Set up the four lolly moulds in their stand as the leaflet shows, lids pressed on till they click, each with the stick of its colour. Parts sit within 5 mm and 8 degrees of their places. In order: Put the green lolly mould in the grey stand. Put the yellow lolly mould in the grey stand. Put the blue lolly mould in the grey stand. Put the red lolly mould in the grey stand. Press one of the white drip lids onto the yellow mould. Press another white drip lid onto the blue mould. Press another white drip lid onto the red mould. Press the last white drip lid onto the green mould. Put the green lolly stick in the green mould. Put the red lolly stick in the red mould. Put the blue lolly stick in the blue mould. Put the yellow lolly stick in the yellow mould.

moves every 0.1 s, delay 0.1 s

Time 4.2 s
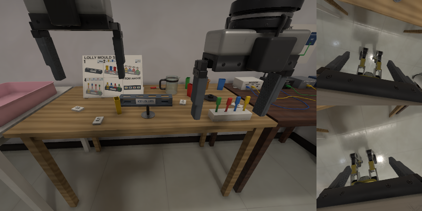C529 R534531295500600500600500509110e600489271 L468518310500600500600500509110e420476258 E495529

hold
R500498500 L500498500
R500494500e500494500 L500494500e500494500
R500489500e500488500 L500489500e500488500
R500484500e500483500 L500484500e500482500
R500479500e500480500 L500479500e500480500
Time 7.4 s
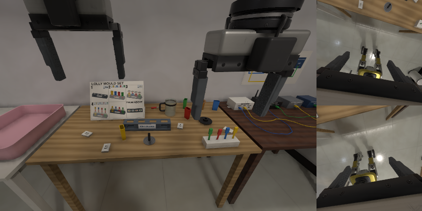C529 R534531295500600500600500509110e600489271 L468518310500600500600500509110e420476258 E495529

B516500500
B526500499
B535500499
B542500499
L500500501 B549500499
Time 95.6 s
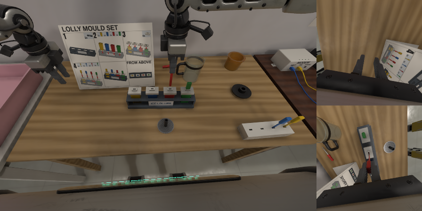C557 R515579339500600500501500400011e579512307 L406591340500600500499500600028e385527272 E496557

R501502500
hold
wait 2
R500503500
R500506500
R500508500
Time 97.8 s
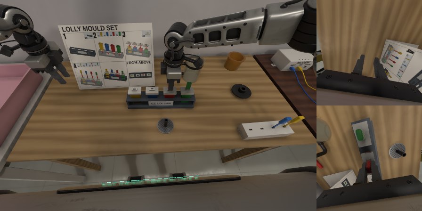C557 R515602339500600500502500400026e577524309 L406591340501600500499500600028e385527272 E496557

hold
R500492500
R500480500e501485499
R504471499e506480497
R511469496e515484494
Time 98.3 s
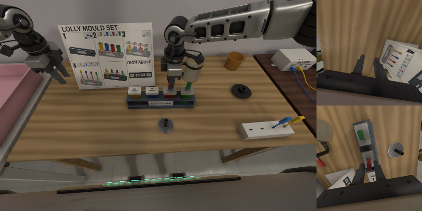C557 R515596339500600500502500400026e577521309 L406591340500600500499500600028e385526272 E496557

R523473492500500500506e525486490
R537482486
R547490482499499500500
R551494481
R551495482
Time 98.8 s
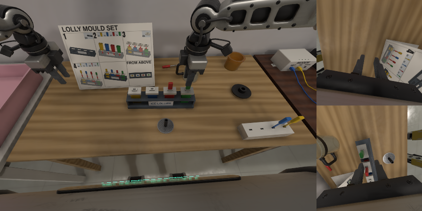C557 R536586332499600500502500400032e598515298 L406591340501600500499500600028e385527272 E496557

R551496482500499500500
R551498481
R551499481499499499500e537504460
R551499481e532503458
R550499481500499499500
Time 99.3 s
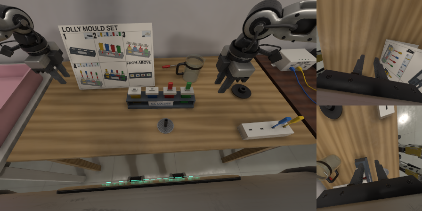C557 R561584323499600500504500400032e616516282 L406591340501600500499500600028e385527272 E496557

R550500481500499500500
R551500482
R551501482499499500500
R551501482
R551502482500499499500
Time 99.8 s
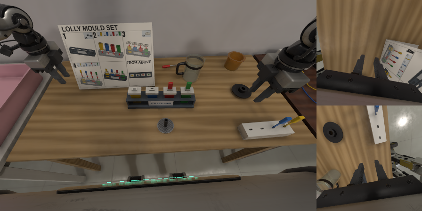C557 R588584313499600500506500400032e629523256 L406591340501600500499500600028e385526272 E496557

R551503481
R551505481
R550507482499499499500
R546510484e498511472
R538516486
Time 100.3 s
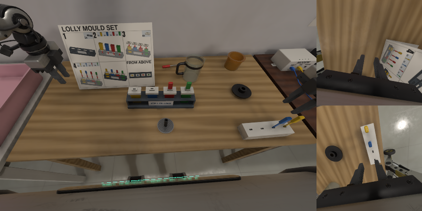C557 R615587303500600500507500400032e632530234 L406591340501600500499500600028e385526272 E496557

R525520491
R511521496
R502515499
R500506500
hold
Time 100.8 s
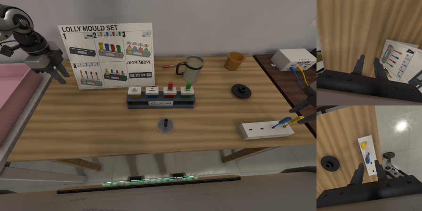C557 R624596299500600500507500400032e631532228 L406591340501600500499500600028e385527272 E496557

R500500500
hold
R500505500500499500500
R500513500
R500520500
R500522501
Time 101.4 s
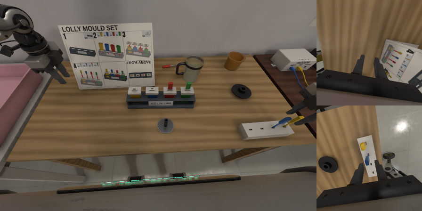C557 R624601299500600499508499400032e631532229 L406591340501600500499500600028e385527272 E496557

R500520500
R500517500501500500500
R500512500
R500505500
hold
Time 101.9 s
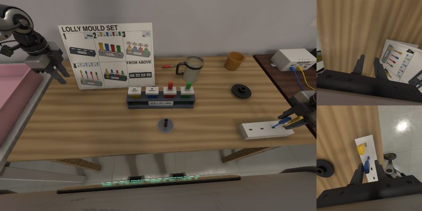C557 R624608299500600500508500400032e632531231 L406591340500600500499500600028e385527272 E496557

hold
R500500500500500500468
hold
hold
hold
R500493500e499505498
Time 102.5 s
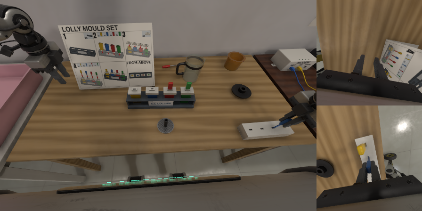C557 R624608299500600500508500400011e632531231 L406591340501600500499500600028e385527272 E496557

R500480500
R499470500
R498465500
R487467501
R469474502
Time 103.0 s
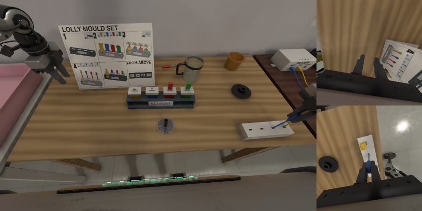C557 R624597299500600501508501400011e631533228 L406591340501600500499500600028e385527272 E496557

R455481503
R449485504499501500500
R448487504
R447488505500501501500
R447489507
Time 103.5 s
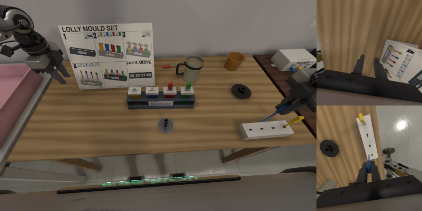C557 R601587301501600500507500400011e632529236 L406591340500600500499500600028e385527272 E496557

R447490508500501501500
R448490509
R448490510500501501500e486480550
R448491512e481477552
R449491514500501500500e476478552
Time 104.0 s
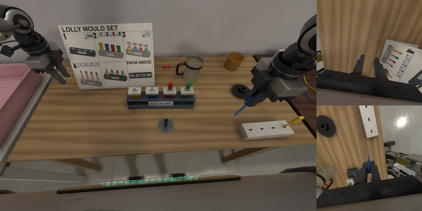C557 R570580306500600500506500400011e626519265 L406591340500600500499500600028e385527272 E496557

R449492515500501500500e470480551
R449492516e465482548
R449493518501501501500e461485544
R449493519
R450493520500501501500
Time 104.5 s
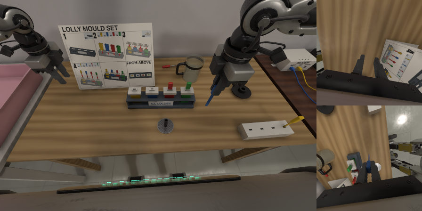C557 R545576314500600500504500400011e611510287 L406591340500600500499500600028e385527272 E496557

R451494522
R452495524
R452495524501501500500
R453496525e453496519
R454497526
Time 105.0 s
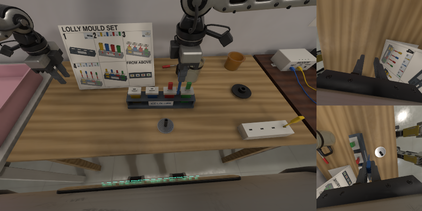C557 R516573327500600500502500400011e581507305 L406591340500600500499500600028e385527272 E496557

R455500527500501500500
R458504526
R468510520
R485517511
R497518504
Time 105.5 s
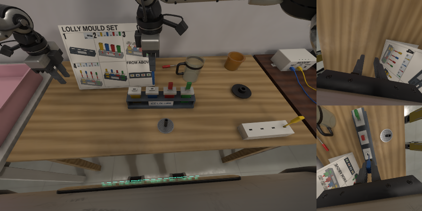C557 R495575338500600499501499400011e560512310 L406591340500600500499500600028e385527272 E496557

R501511502501500501500
hold
hold
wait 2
R500503501
R500505501
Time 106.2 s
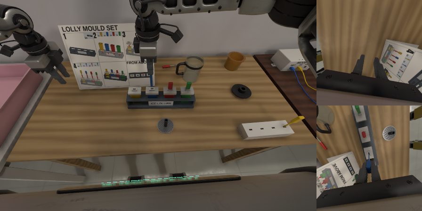C557 R495580339500600500501500400011e560513311 L406591340501600500499500600028e385527272 E496557

R500507501499500500500
R501508501
R501509500
R500510500
R500517500
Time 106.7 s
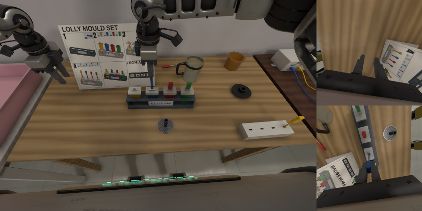C557 R495583340500600499501499400011e560515311 L406591340501600500499500600028e385527272 E496557

R500524500
R500528500
R500529500
R500527500
R500521500
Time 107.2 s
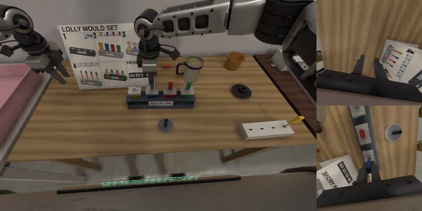C557 R495596340500600499501499400011e559522312 L406591340501600500499500600028e385527272 E496557

R500512500
hold
hold
hold
R500500500500500500515
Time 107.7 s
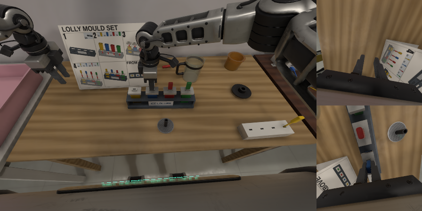C557 R495602340500600499501499400011e558525312 L406591340501600500499500600028e385527272 E496557

hold
hold
hold
R500492500
R500479500
R505470499
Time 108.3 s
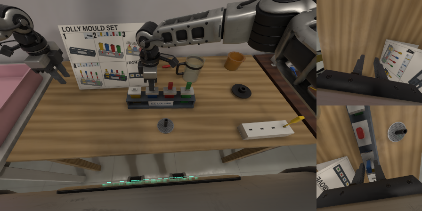C557 R495599340500600499501499400026e558523312 L406591340501600500499500600028e385527272 E496557

R514469496e519478497
R528475492500499500506e531478495
R543484488
R552491486
R555494485
